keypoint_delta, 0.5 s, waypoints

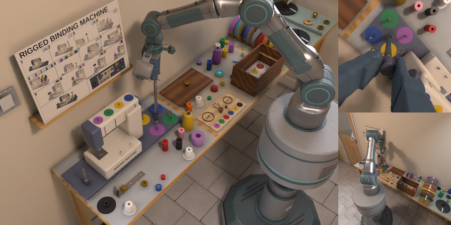R -60 1040 1154, -1 100 -4, -21 -5 -98, 20. Base. Camera 1341, 0 74 68, 100 0 0

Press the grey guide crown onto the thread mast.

R502529499497500491501502512 B500500500
